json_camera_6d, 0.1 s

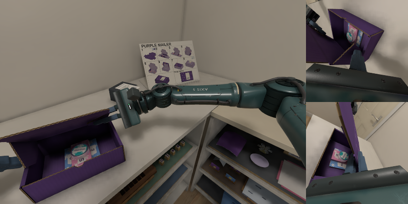R -167 52 402, -94 35 -5, -35 -93 8, 8. L -318 141 312, 40 25 88, -66 75 8, 0. Base. Camera 393, 0 -85 -52
{"right": {"position": [-0.167, 0.052, 0.402], "rotation": [0.022, -0.095, -0.995, -0.349, -0.934, 0.081], "gripper": 0.008}, "left": {"position": [-0.318, 0.141, 0.312], "rotation": [0.639, 0.612, -0.466, -0.658, 0.749, 0.082], "gripper": 0.000}, "base": [0.000, 0.000, 0.000]}

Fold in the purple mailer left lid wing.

{"right": {"position": [-0.165, 0.060, 0.403], "rotation": [0.037, -0.042, -0.998, -0.329, -0.944, 0.027], "gripper": 0.005}, "left": {"position": [-0.316, 0.145, 0.313], "rotation": [0.631, 0.624, -0.461, -0.664, 0.742, 0.096], "gripper": 0.000}, "base": [0.000, 0.000, 0.000]}
